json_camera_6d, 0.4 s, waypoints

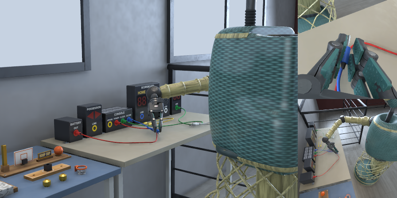R 46 145 2000, 8 76 -65, -100 2 -10, 14. Base. Camera 515, 0 -99 -15
{"arm": {"position": [0.046, 0.145, 2.000], "rotation": [0.064, -0.654, -0.754, -0.995, 0.015, -0.098], "gripper": 0.014}, "base": [0.000, 0.000, 0.000]}

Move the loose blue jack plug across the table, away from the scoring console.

{"arm": {"position": [0.065, 0.178, 2.004], "rotation": [0.154, -0.657, -0.737, -0.970, 0.041, -0.240], "gripper": 0.027}, "base": [0.000, 0.000, 0.000]}
